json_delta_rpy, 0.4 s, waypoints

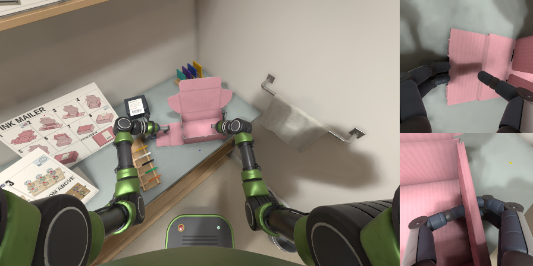R 654 -130 13, 66 -8 -75, 4 -99 14, 2, tips 0 -9 125, 12 11 130, -12 11 130. L 585 215 16, 31 -25 -92, 16 -94 31, 45, tips 0 28 130, 12 -34 132, -12 -35 131. Base. Head 0 58. Camera 101 2 800, 53 0 -85, 0 -100 0

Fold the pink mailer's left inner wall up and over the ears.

{"right": {"position": {"x": -1.4, "y": 2.9, "z": -3.8}, "rotation": {"roll": 0.1, "pitch": 0.3, "yaw": 0.1}, "grip": 0.00, "thumb": {"thumb_x": 0.0, "thumb_y": 12.3, "thumb_z": -9.0}, "index": {"index_x": 0.0, "index_y": -15.7, "index_z": -8.9}, "middle": {"middle_x": 0.0, "middle_y": -15.7, "middle_z": -8.9}}, "left": {"position": {"x": 6.4, "y": -41.5, "z": 60.6}, "rotation": {"roll": 9.5, "pitch": 1.5, "yaw": 0.2}, "grip": 0.26, "thumb": {"thumb_x": 0.0, "thumb_y": -0.1, "thumb_z": 0.2}, "index": {"index_x": 0.0, "index_y": 12.7, "index_z": -2.6}, "middle": {"middle_x": 0.0, "middle_y": 12.7, "middle_z": -1.7}}, "base": {"forward": -0.1, "left": 0.0, "turn_left": 0.0}}
